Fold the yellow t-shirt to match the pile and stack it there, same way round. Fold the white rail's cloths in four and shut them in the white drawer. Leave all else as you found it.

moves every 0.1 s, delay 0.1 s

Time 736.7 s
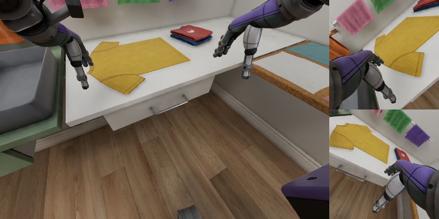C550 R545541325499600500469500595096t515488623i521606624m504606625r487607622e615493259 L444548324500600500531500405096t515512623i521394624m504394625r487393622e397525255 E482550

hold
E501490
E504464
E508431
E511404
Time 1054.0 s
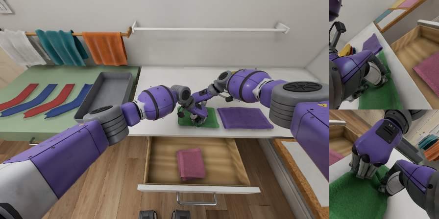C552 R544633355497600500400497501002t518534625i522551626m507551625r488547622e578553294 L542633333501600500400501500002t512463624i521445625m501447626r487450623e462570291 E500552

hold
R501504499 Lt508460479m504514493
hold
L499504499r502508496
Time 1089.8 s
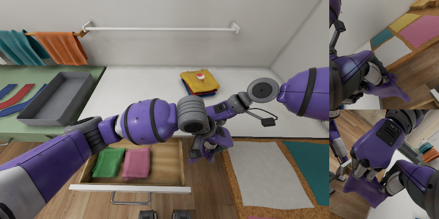C552 R543607304500600501400500500001t516534624i521552626m503550626r488547621e616526264 L542607283500600499400500499001t514465624i521448626m507449626r488452622e447578286 E500552

R501515487 L501515487
R502516489e503511494 L501516488
R502519491e502513496 L501519490
R501520493 L501520492
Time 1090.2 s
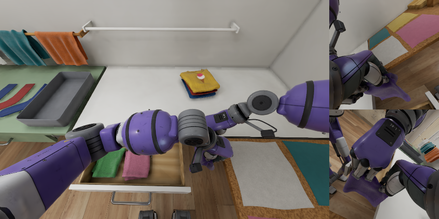C552 R543614300500600500400500500001t516534624i521552626m503550626r488547621e618530262 L543614279499600499400499499001t514465624i521448626m507449626r488452622e447582282 E500552

R500519495 L500519494
R500517497 L500517496
R501516499 L500516498
R501515500 L499515499
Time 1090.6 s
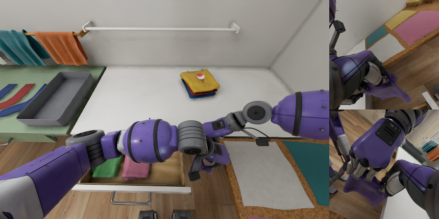C552 R543621298500600500400500500001t516534624i521552626m503550626r488547621e617533263 L543621277500600499400499499001t514465624i521448626m507449626r488452622e446585279 E500552

R500515499 L499515499
R500515500 L499515499
R500514500 L499514499
R500513500 L499513499
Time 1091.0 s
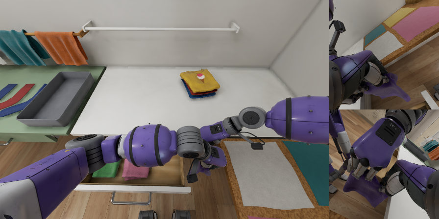C552 R543627298500600500400500500001t516534624i521552626m503550626r488547621e615536265 L543627277499600499400499499001t514465624i521448626m507449626r488451622e445587277 E500552

R499512500 L499513499
R499512500 L499512499
R500511501 L499511500e499500499
R500509501 L499510500
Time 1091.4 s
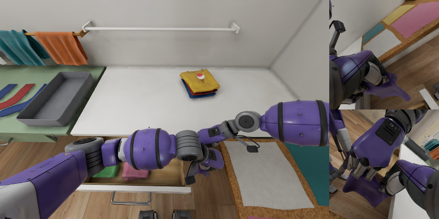C552 R543632298500600500400500500001t516534624i521552626m503550626r488547621e614539266 L542632277499600499400499499001t514465624i521448626m507449626r488451622e445588276 E500552

R500506501
L500502499
hold
R500499500
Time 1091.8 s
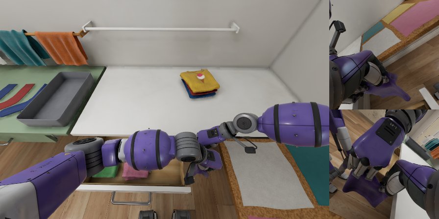C552 R543634298500600500400500500001t516534624i521552626m503550626r488547621e614539267 L542634277500600499400500499001t514465624i521448626m507449626r488451622e444588275 E500552

hold
hold
hold
hold
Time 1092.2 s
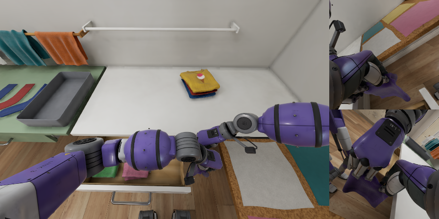C552 R543634298500600500400500500001t516534624i521552626m503550626r488547621e614539267 L542634277500600499400500499001t514465624i521448626m507449626r488451622e444588275 E500552

hold
hold
hold
hold
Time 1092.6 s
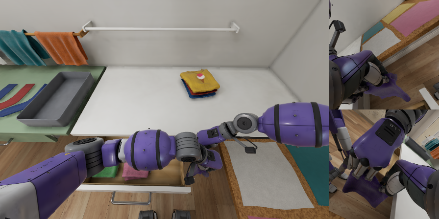C552 R543634298500600500400500500001t516534624i521552626m503550626r488547621e614539267 L542634277500600499400500499001t514465624i521448626m507449626r488451622e444588275 E500552

hold
R498502500 L498502500
R495504500 L495505500
R494506500 L493506500
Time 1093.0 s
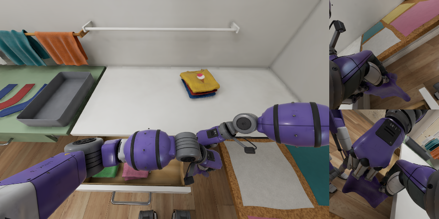C552 R542635298500600500400500500001t516534624i521552626m503550626r488547621e613540268 L541634277499600499400499499001t514465624i521448626m507449626r488451622e444588275 E500552

R493506500 L493506500
R493505500 L493506500
R492506500 L492507500
R491506500 L491506500
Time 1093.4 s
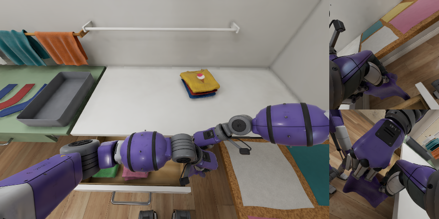C552 R539637298500600500400500500001t516534624i521552626m503550626r488547621e611541271 L538637277500600499400500499001t514465624i521448626m507449626r488452622e441589274 E500552

R490506500 L490506500
R490505500 L490505500501500499500
R489504500499499499500 L489505500
R488504500499500498500e491502510 L488504499500500498500
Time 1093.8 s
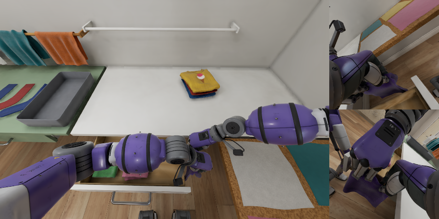C552 R534639298501600500400501500001t516534624i521552626m503550626r488547621e607542275 L534639277500600500400500499001t514465624i521448626m507449626r488452622e436589272 E500552

R487503500500500497500e490502511 L487503500m498514492
R486503500500500497500e490503510 L486503500500500497500
R485502500500500497500e490506509 L485503500500500496500
R484502500500500496500e490509507 L484503500500500496500
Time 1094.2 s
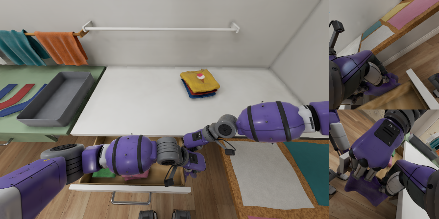C552 R528641298506600499400506500001t516534624i521551626m503550626r488547621e603544279 L527641277506600500400506499001t514465624i521448626m506449626r488452622e428588270 E500552

R484503500500500496500e490510506 L484503500500500497500
R485503500501500496500e489509507 L484503500500500497500
R484504500501500496500t504541479e488511507 L483504499499500496500
R483504500500500495500e487514506 L482504499500500494500
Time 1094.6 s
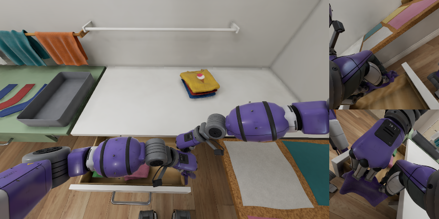C552 R522642298511599500401511500001t516534624i521551626m503550626r488547621e598548282 L522642277511599500401511500001t514465624i521448626m506449626r488452622e420586267 E500552

R483504501500500493500e485517506 L481505500500500494500
R483505500500500493500e484518505 L482507500500500493500
R483506500500500493500e483518505 L483508499500500493500
R485508500500500493500m503486493e483519503 L484509499499500494500
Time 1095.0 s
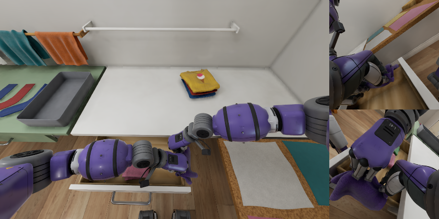C552 R515644298521598500402521500001t516534624i521551626m503550626r488547621e592556284 L515644277521598501402521500001t514465624i521448626m506449626r488452622e411583264 E500552

R487510500500500493500e483520502 L486510499499500494500
R489511501501500494500e485519499 L488511500500500494500
R490513500501500495500m503487493e485520498 L489513499500500495500
R491514500500500495500e485520496 L491514499500501495500
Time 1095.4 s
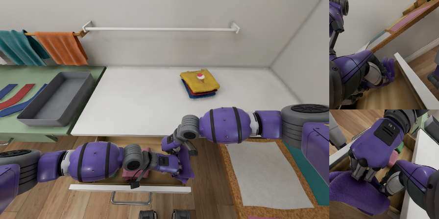C552 R510648298529596500404529500001t516534625i521551626m503548626r488547621e585564284 L510648277529596500404529500001t514464624i521448626m506449626r488451622e407579264 E500552

R492516500500500495500e485521495 L491515499499501495500e499492508
R491515501501499496500e485520495 L490514501500500496500e497500497
R491514500500499496500e485519494 L490514500500499496500
R491512500e487518493 L490512499
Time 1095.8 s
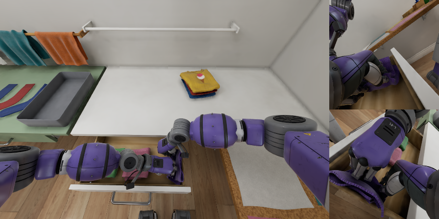C552 R506655298536593500407536500001t517534625i521551626m504549626r488547621e578573282 L506655277535594500406535500001t514464624i521448626m506449626r488451622e406579263 E500552

R491511500 L490511499
R490511500 L491511500
R490510500 L491510500
R490508500 L490508499
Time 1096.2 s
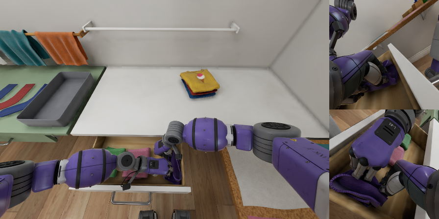C552 R502659298536593500407536500001t517534625i521551626m504549626r488547621e573577281 L502659277535594500406535500001t514464624i521448626m506449626r488451622e405583256 E500552

R490506500 L489506499
R490505500 L489505500
R490504500 L489504500
R490503500 L490503500
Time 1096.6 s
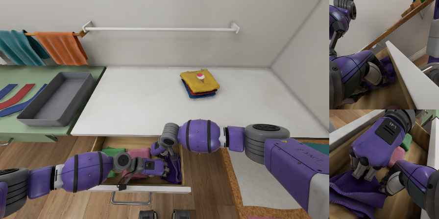C552 R498661298536593500407536500001t517534625i521551626m504549626r488547621e569579281 L497661277535593500407535500001t514464624i521448626m506449626r488451622e404583252 E500552

R490503500 L490503499
R491503500 L491503499
R492502500 L490502500m499515492
R492501500 L490502500
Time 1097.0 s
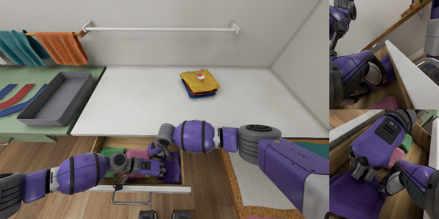C552 R494662298536593500407536500001t517534625i521551626m504549626r488547621e565580281 L494662277536593500407536500001t514464624i521448626m506449626r488451622e402583250 E500552

R492500500 L492502500
L495502500i498525488
R498501501 L497502500500500500500
Lt507460480
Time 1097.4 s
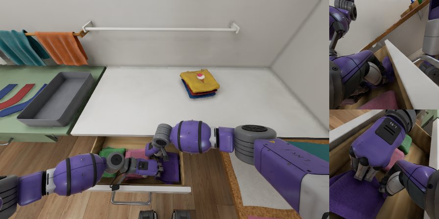C552 R492662298536593500407536500001t517534625i521551626m504549626r488547621e563581281 L491662277536593500407536500001t513464624i521448626m503449626r488451622e401583249 E500552

Lt507460479m502515492
R500500500 Li498525487
R500499500500500499500 L500500500500500500500t507460479m502516492
R500498501500500498500 L499499500500500499500
R499497501500500498500e498503497 L499498500500500498500
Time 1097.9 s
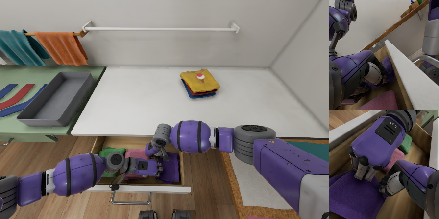C552 R492662298537593500407537500001t517534625i521551626m504549626r488547621e562580282 L491662277537593500407537500000t513464624i521448626m504449627r488451622e401583248 E500552

R500497500500500498500e498505495 L499497500500500498500
R500497499501500497500 L499496500500500498500
R499497499500500497500 L499496499500500497500t507459479
R499497500500500497500 L498497499500499497500
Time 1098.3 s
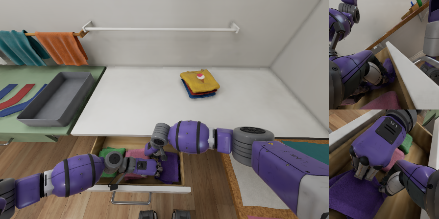C552 R492661298541591500409541500001t517534625i521551626m504549626r488547621e561582281 L491660277541591500409541500000t513464625i521448626m504449627r488452622e401583246 E500552

R499498500500500497500 L498497500500499497500
R498499499500500497500 L498498499500500497500
R497499499500500497500 L496498499500500497500
R496499500500500498500 L495499498
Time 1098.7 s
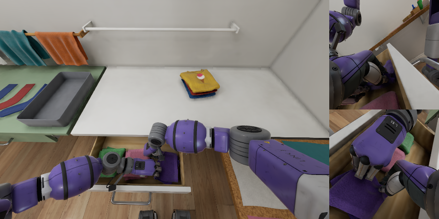C552 R491660297544590500410544500001t517534625i521551626m504549626r488547621e559581282 L490659277544590500410544500000t513464625i521448626m504449627r488452622e400584244 E500552

R495499499500500498500e493504498 L494499498500500498500
R495499499500500497500e492507495 L493499499500500498500
R494500498e491506495 L492499498500500498500
R494500499500500498500e492503498 L492499498500500498500m502516491
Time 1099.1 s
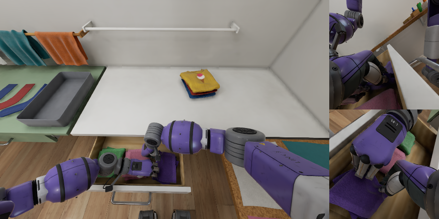C552 R489659297547588500412547500001t517534625i521551626m504549626r488547621e556583280 L487659276546589500411546500000t513464625i521448626m504449627r488451622e399583241 E500552

R495500499 L492500499500500498500
R496500499500500498500 L493501499
R496500500 L495500499499500499500
L497500499
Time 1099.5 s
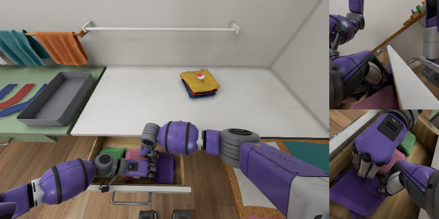C552 R486659296549587500413549500001t517534625i521551626m504549626r488547621e553584280 L484658276548588500412548500000t513464625i521448626m502449627r487451622e398583240 E500552

hold
hold
R500498500500500499500 L500498499500500499500
R499495500500500498500 L501495500500500498500
R499493501500499498500 L501494500500500498500
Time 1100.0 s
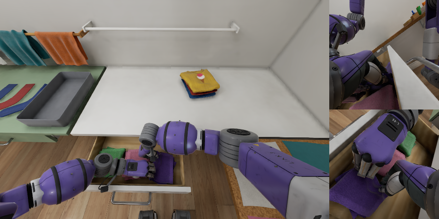C552 R486658296550587500413550500001t517534625i521551626m504548626r488547621e552583281 L484657276549587500413549500000t513464625i521448626m502449627r487451622e398583239 E500552

R499493501500499497500 L501493501500500498500e498497501
R499492501500500497500 L501492501500500497500e498497501
R499492501500500497500 L502492501500499496500e499499499
R499492500500500496500 L502494501500499496500
